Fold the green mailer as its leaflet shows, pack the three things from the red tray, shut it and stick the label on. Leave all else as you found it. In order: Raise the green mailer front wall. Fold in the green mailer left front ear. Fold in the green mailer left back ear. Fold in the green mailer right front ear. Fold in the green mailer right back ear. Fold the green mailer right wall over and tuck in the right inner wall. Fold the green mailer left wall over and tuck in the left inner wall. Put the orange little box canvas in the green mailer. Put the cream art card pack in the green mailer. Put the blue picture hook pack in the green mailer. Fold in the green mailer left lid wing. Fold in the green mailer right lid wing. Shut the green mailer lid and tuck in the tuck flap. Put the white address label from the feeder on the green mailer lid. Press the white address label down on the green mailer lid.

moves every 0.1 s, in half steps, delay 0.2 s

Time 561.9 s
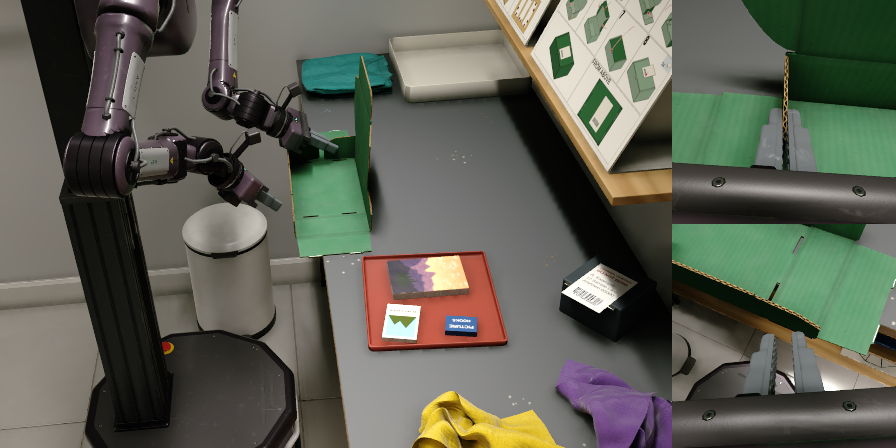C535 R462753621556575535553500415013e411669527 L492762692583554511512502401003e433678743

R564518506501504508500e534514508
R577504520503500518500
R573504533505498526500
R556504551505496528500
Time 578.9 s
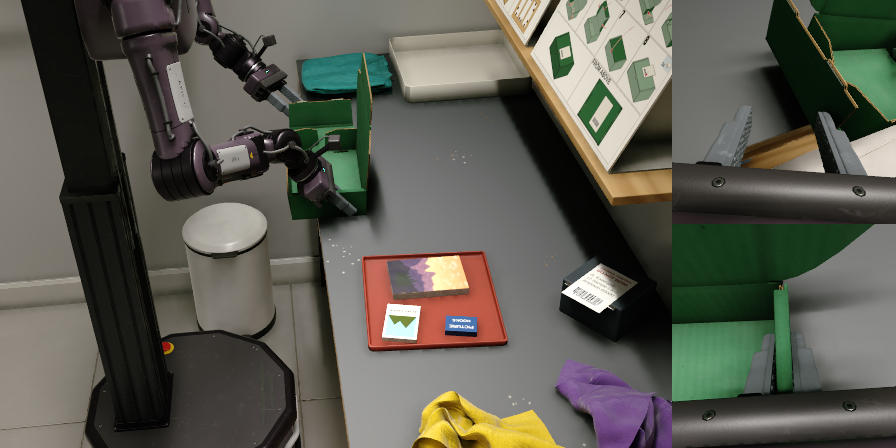C535 R501767637563577508508504400011e433692558 L472749714572554457460482410053e406644770

R499518496 L569478465503482516500
L569482467505478515500
L563484468505476515500
L548490465505476517500
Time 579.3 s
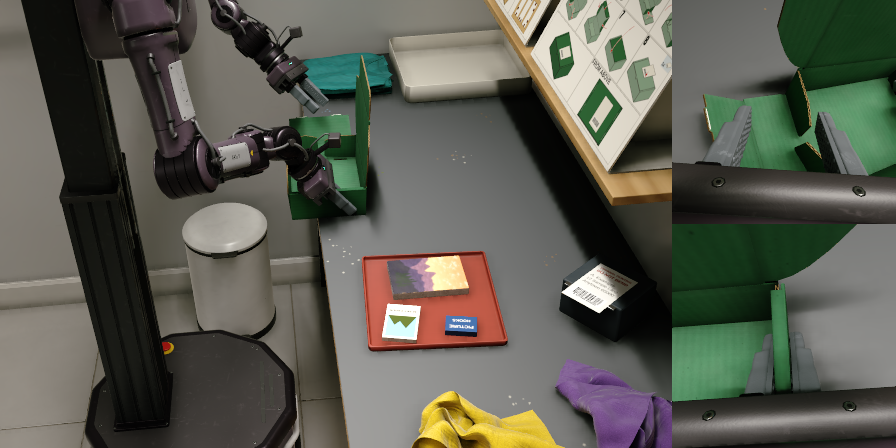C535 R501767638563578505507501400009e434692560 L486743707569563465471479407054e408641771

R499518492499498496504 L529496462503478518500
L515510461500480512500
L507524462501480506500
L504534465501480504500e523552473
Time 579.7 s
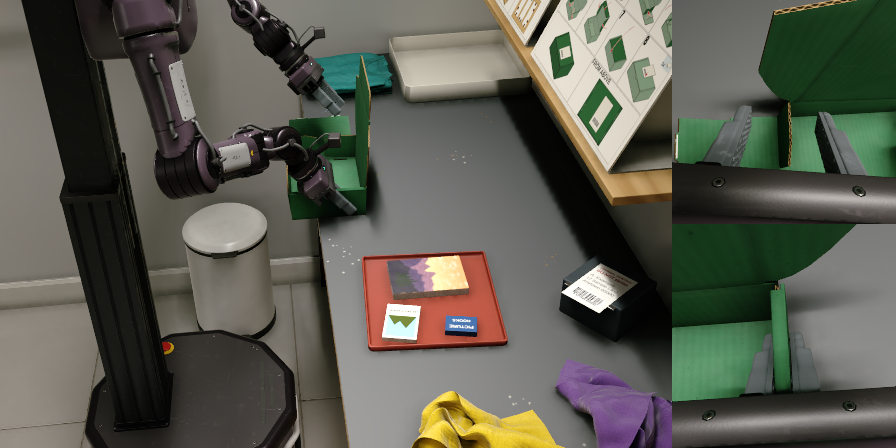C535 R501767638563578505507501400009e434692560 L496741699566572478490479403054e414648769

L500538469499482504500
L501540475501484504500
L498542480503486504500
L498544490509492502500
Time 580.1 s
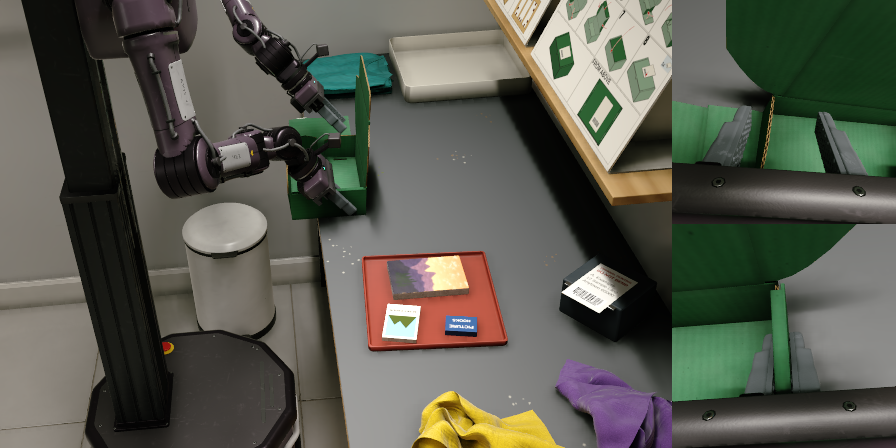C535 R501767638563578505507501400009e434692560 L496749692566574488505479402054e418660763

L496548503516498501500
L496550511525500501500
L496544513529500505500
L497524507521500502500
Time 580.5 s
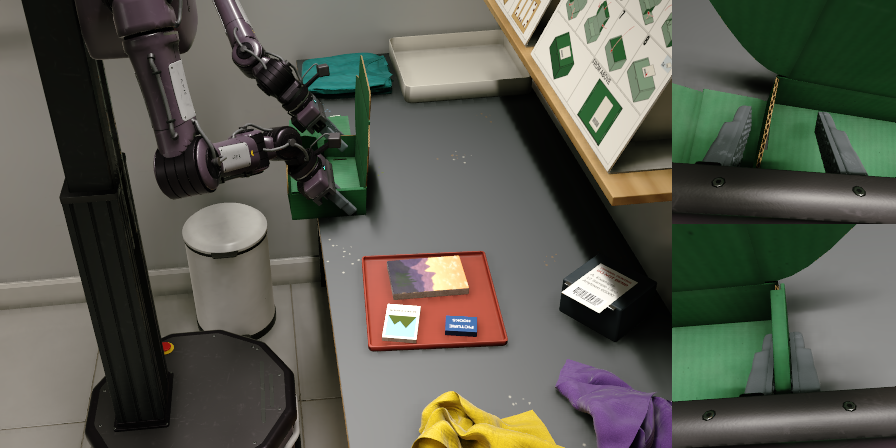C535 R501767638563578505508501400009e434692560 L496760691565576498510488401054e421669756

hold
L500500498
hold
R500516492 L500500498500500500460
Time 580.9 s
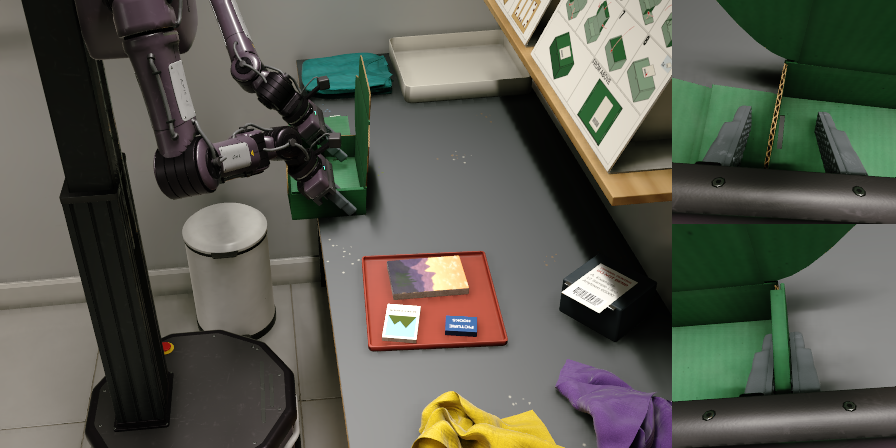C535 R501767638562578506508501400009e434692560 L496764693564576507511500401054e423674752

L500498498500500500460
L500498498500500500460
hold
L500500498500500500461
hold
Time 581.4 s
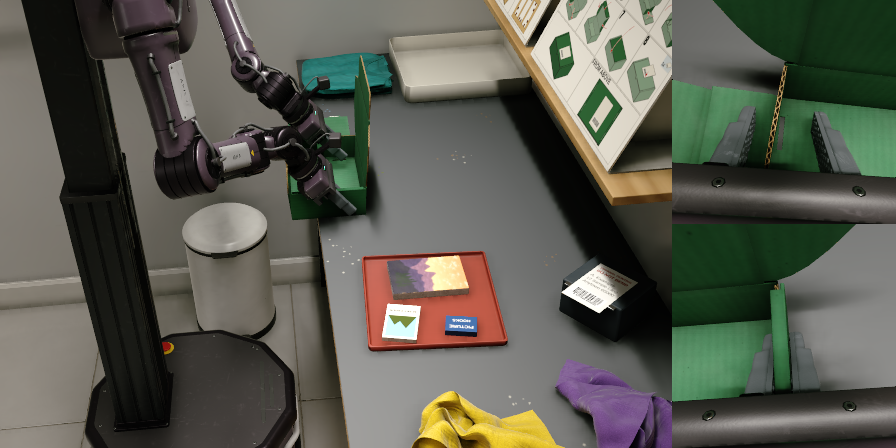C535 R501767638562578506508501400009e434692560 L496764693564576507511500401040e423674752

hold
hold
R500516492
L500508498
L500518498
